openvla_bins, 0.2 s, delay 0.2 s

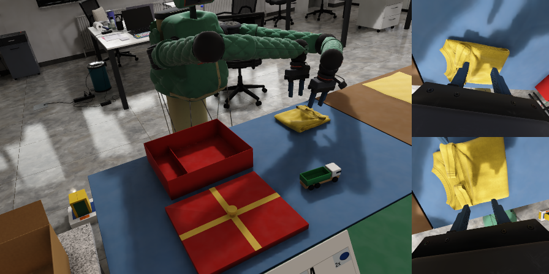R 431 -207 1462, 4 93 36, -90 19 -39, 49. L 488 -147 1359, -10 80 59, -90 18 -39, 49. Camera 761, -10 -84 -53

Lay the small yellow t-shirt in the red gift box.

115 134 125 133 133 118 120 115 134 125 133 133 118 115
